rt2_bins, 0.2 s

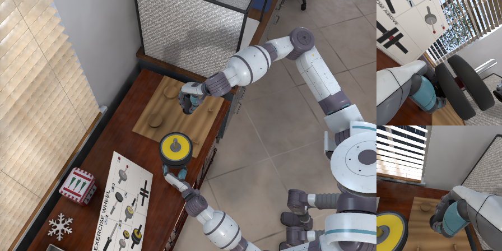R 827 -265 281, 7 20 -98, 80 -59 -7, 21, tips 22 37 153, 34 76 154, 8 80 154. L 850 -83 77, 10 -99 1, -99 -10 0, 27, tips 23 -34 153, 28 -81 154, 7 -82 154. Base. Camera 710 510 1599, 7 -46 -89, -98 -18 2

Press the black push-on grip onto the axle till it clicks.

0 133 158 145 130 129 127 242 128 128 128 128 128 128 128 128 128 128 128 128 128 128 128 228 128 128 128 128 128 128 128 128 128 128 128 128
